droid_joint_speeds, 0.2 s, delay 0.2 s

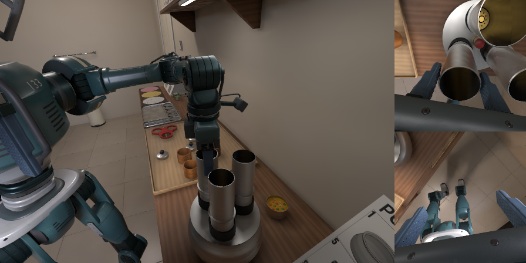R joints 129 47 -96 109 -57 103 -116, 369 -188 1244, 0 0 -100, 0 -100 0, 110. L joints 93 29 -85 87 92 -98 80, 503 121 1082, -1 1 -100, 38 -93 -1, 60. Torso joints 461. Base. Camera 613 -223 1364, -31 82 -48, 95 31 -8

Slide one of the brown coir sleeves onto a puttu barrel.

[0.02, 0.00, 0.01, -0.01, 0.02, 0.02, 0.00, 0.00, 0.17, -0.02, -0.06, -0.03, 0.14, -0.03, 0.00, 0.41, -0.009, 0.000, 0.000, 0.00]
